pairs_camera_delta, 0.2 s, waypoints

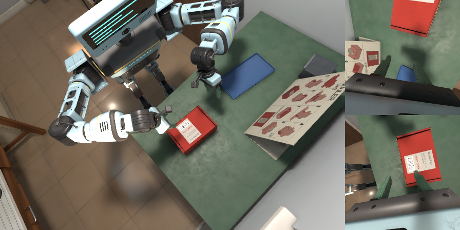R -13 24 836, 49 2 87, 60 72 -35, 60. L 194 -107 846, 38 57 73, -50 -54 68, 60. Base. Camera 966, -16 -33 -93

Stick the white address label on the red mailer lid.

done
